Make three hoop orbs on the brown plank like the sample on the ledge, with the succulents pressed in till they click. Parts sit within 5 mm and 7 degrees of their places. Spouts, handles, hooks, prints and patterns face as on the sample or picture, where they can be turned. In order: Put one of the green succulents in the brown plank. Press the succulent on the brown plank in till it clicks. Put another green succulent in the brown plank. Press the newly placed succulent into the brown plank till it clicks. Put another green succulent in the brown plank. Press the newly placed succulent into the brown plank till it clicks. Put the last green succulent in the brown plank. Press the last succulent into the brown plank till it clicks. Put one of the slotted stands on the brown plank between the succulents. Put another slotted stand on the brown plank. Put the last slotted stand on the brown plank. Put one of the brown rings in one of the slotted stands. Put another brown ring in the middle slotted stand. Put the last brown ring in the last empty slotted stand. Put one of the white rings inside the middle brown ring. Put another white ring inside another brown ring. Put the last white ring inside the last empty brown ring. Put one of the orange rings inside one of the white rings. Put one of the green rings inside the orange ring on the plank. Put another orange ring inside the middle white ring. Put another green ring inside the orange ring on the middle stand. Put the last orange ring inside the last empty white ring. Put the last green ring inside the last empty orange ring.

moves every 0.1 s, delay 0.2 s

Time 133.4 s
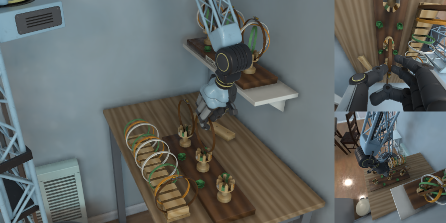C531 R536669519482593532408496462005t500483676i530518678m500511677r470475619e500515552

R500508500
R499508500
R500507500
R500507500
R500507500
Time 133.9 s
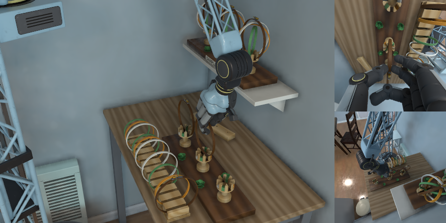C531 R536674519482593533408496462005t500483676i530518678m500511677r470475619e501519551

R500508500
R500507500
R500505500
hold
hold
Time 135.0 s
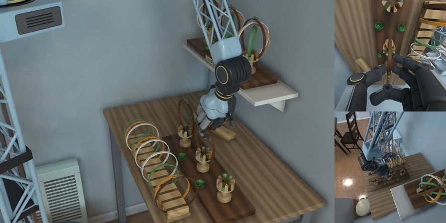C531 R536678519482593533408496462011t500479675i530518678m500513677r470475619e502522550

hold
hold
Rt500501500
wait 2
R500494498
R501488495
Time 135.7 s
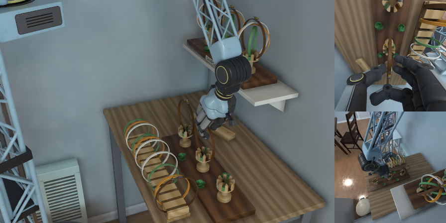C531 R536678519482593533408496462016t500479676i530518678m500518678r470475619e502522550

R501482491500502500500
R499482488500504500500
R495485483500509500500
R490491479499514500500
R485497476499518500500
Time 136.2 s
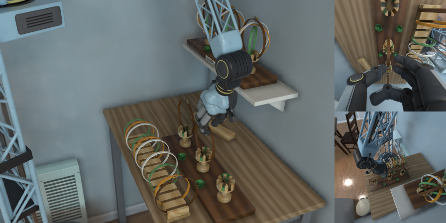C531 R537671515484593534406496465016t500479676i530518678m500518678r470475619e502518549

R483499476499519499500
R481501476499520499500
R480502476498521500500
R479503476498521500500
R479503476498520500500
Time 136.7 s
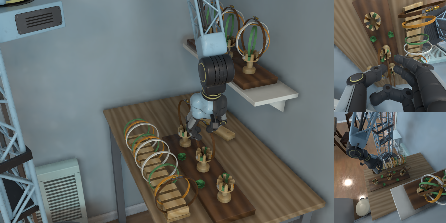C531 R529670503496593535400497497016t500479676i530518678m500518678r470475619e502512541

R479503477498520500500
R479503477498520500500
R479504477498520500500
R479505477498520500500
R479505478498520500500
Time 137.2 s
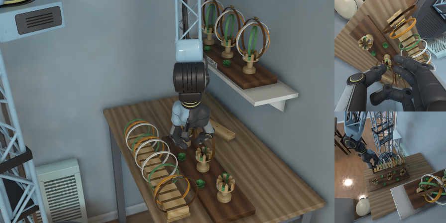C531 R519672491508595531405498533016t500479676i530518678m500518678r470475619e502509533

R479505479498521500500
R480506479498521500500
R480507479498520501500
R480508480498520501500
R482510481498520501500
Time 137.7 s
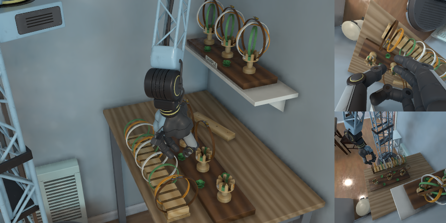C531 R509675480519595523423499564016t500479676i530518678m500518678r470475619e502509525

R482513482498521501500
R484515483499520500500
R487517487499518500500
R490519490499516501500
R496517495499511501500
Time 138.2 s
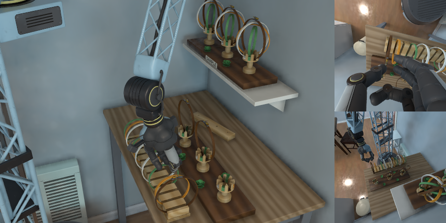C531 R500681470524596513450500587016t500479676i530518678m500518678r470475619e503513518

R499514497500506500500
R500508499
R500503500
R500500501499500500500
R500500501
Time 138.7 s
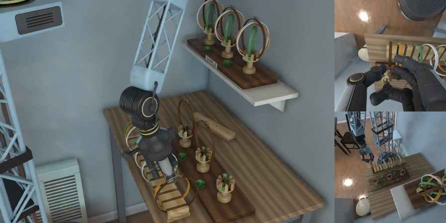C531 R499688468525596510463500593016t500479676i530518678m500518678r470475619e505520514

hold
R501501500
R503505501
R504509502500500501500
R505512502
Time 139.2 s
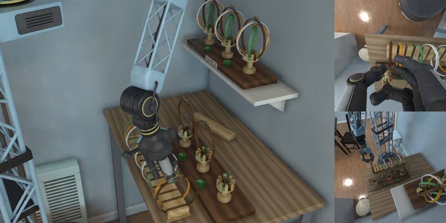C531 R499688468525596509463501593016t500479676i530518678m500518678r470475619e505521515

R504512502
R503511501
R502507500
R500504500
hold
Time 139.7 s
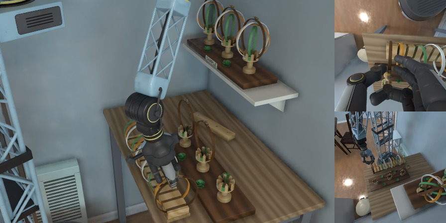C531 R501694469524597509463501593016t500479676i530518678m500518678r470475619e505525515

hold
hold
Rt500505500m500494499
hold
Rt500504500m500494499
Rm500494499
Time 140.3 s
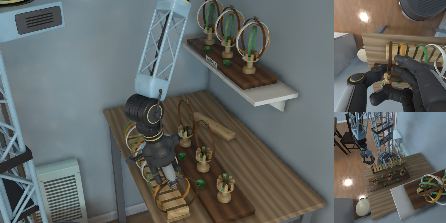C531 R501694469524597509463501593012t500480676i530518678m500516678r470475619e505526515

Rm500493498
Rt500502500m500492497
Rt500503499m500492497
Rt500505498
Rt500507497m500492497
Rt500508497
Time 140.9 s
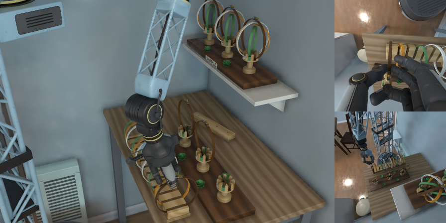C531 R501694469524597509463501593006t500482677i530518678m500511677r470475619e505526515

hold
hold
R500494500
R500488500
R500481500
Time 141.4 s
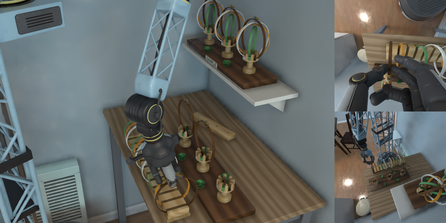C531 R501694469524597509463501593005t500483676i530518678m500511677r470475619e505526515

R500478500
R501479500
R500485500
R500492500
hold
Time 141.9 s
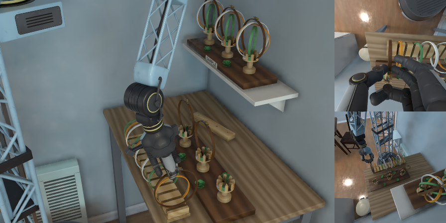C531 R501685469524597509463501593005t500483676i530518678m500511677r470475619e504518516

hold
hold
R502499501500499500500
R504497501500496500500
R509495502500492500500
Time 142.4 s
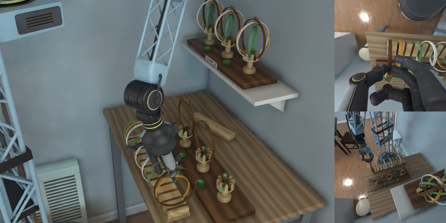C531 R501684469524597509463501593005t500483676i530518678m500511677r470475619e504516516

R513493502500488499500
R517491503501485499500
R519489503501482500500
R521488503501481500500
R522488504501481500500
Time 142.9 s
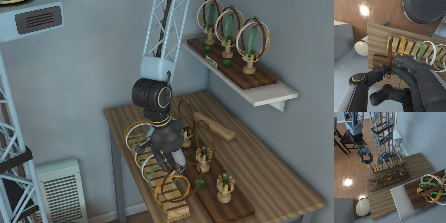C531 R507680470523596514446500584005t500483676i530518678m500511677r470475619e503514517

R522489504501481499500
R521489503501481499500
R521490503501481500500
R522489504501481500500
R522490505501481500500
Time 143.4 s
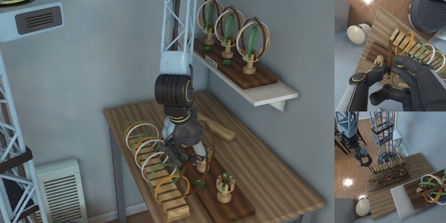C531 R518675472517596522421500562005t500483676i530518678m500511677r470475619e503511519

R522490504502481500500
R521491503502481500500
R521491503502481500500
R521491504501481500500
R522492504501481500500
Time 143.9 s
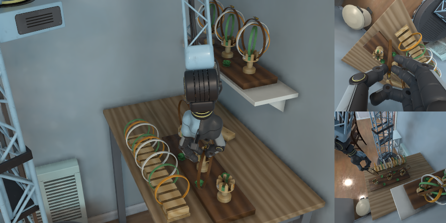C531 R528670474508595529405498532005t500483676i530518678m500511677r470475619e503511522

R522493505501481500500
R522494505501481501500
R522494505501481501500
R522494504501481500500
R521496504501482500500
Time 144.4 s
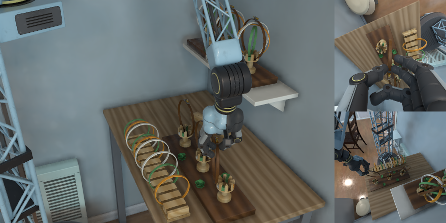C531 R539666477496595532400496499005t500483676i530518678m500511677r470475619e504515524

R521498504501482500500
R520501504501484500500
R517503504501486500500
R510507502501491500500
R506508501500495499500
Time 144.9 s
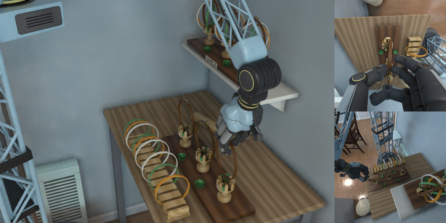C531 R550665479486594530405496468005t500483676i530518678m500511677r470475619e505521525

R501506500500498500500
hold
R500500500
hold
hold
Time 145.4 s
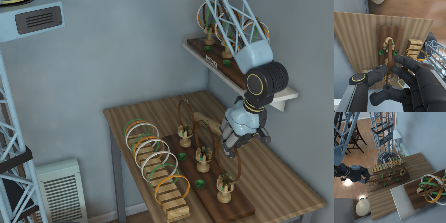C531 R552668479483594530408496461005t500483676i530518678m500511677r470475619e506526524

R500503501
R500506501499500500500
R500509501
R500509501
R500509500
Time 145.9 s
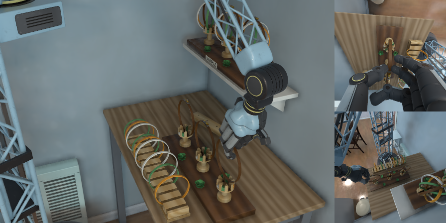C531 R552669479483594529408496461005t500483676i530518678m500511677r470475619e506527524

R500508500
R500507500
R500507501
R500507500
R499508500
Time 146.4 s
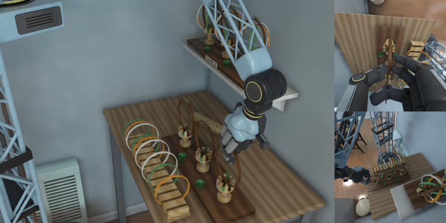C531 R552674479483594529408496461005t500483676i530518678m500511677r470475619e506530524

R499508500
R500507500
R500504500
hold
R500499500500499499500
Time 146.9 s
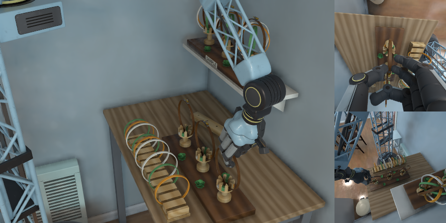C531 R552678479483594529408496461005t500483676i530518678m500511677r470475619e506533523

hold
hold
hold
Rt500493500m500503500
Rt500495499
Rm500503500
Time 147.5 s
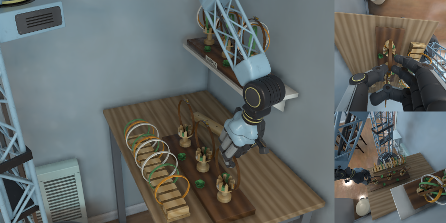C531 R552678479484594529408496461005t500483676i530518678m500511677r470475619e506533523

Rt500497500m500504500
Rt500499501m500505501
Rt500501501
hold
Rm500501500
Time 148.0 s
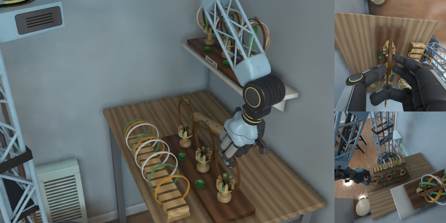C531 R552678479484594529408496461016t500478676i530518678m500517678r470475619e506533523

hold
hold
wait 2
R500495499
R501490497500501500500
R500483494500502500500
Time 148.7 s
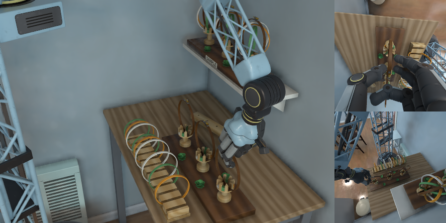C531 R552678479484594529408496461016t500479676i530518678m500518678r470475619e506533523

R498479492500504500500
R493480491501508500500
R488484491501512500500
R481491493501516501500
R478493495502518500500
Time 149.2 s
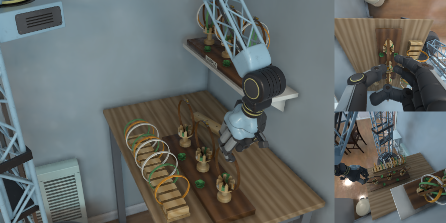C531 R551669476487594531405497468016t500479676i530518678m500518678r470475619e506527522

R472498499502519500500
R470501501502519500500
R467505505502519500500
R467507508502519500500
R464510510502519500500
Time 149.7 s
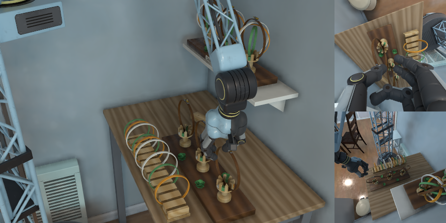C531 R538667475498593536400497500016t500479676i530518678m500518678r470475619e504518520

R463511511502519499500
R462512512503519499500
R462513513502518499500
R462514514502518499500
R462515516502519499500
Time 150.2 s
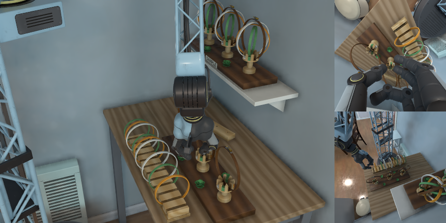C531 R520673480512592538406498533016t500479676i530518678m500518678r470475619e503511516

R461515515502519498500
R461516516502519498500
R461517517502519498500
R461517517502519498500
R462518518501519498500
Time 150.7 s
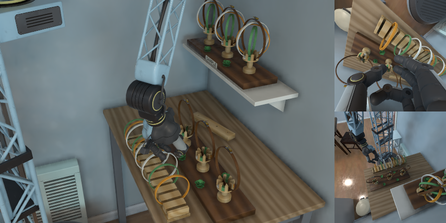C531 R500681488528590533424500565016t500479676i530518678m500518678r470475619e503514509

R463518518501519498500
R463520518501519498500
R464520517501518498500e503538492
R469520516501516498500e502538492
R476518514501514498500e501535494
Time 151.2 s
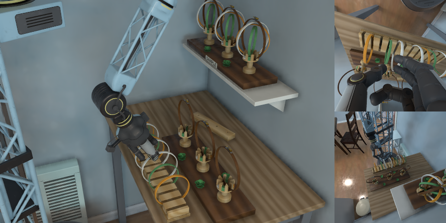C531 R483690496540588524446501584016t500479676i530518678m500518678r470475619e505526508

R487515511501510498500e502526496
R495512508
R500507504500502500500
hold
hold
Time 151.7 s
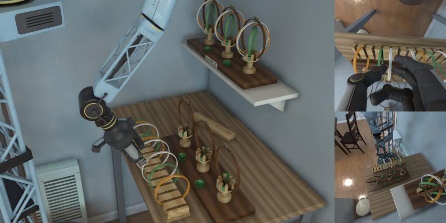C531 R475698502546587518462501593016t500479676i530518678m500518678r470475619e505541505

hold
R502502501
R504506502501500499500
R507509504
R508510504
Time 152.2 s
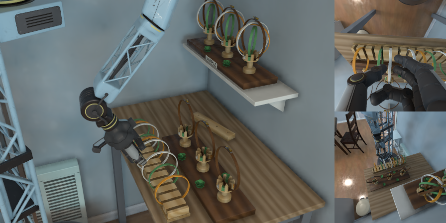C531 R475698502546587517463501593016t500479676i530518678m500518678r470475619e506541506

R507509503
R505507502
R503504501
hold
hold
